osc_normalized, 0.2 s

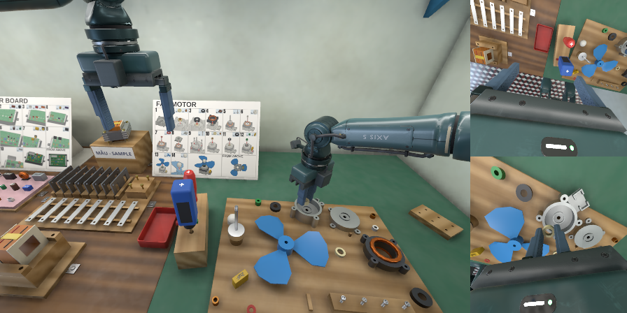R 537 -174 92, 0 -1 -100, 58 -82 1, 22. L 459 205 346, 0 0 -100, 0 -100 0, 110. Base. Camera 118 4 496, 84 4 -54, 5 -100 0

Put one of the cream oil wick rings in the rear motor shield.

[0.065, -0.089, -0.061, 0.005, 0.003, 0.001, 0.77, 0.000, 0.000, 0.000, 0.000, 0.000, 0.000, -1.00, 0.000, 0.000, 0.000]
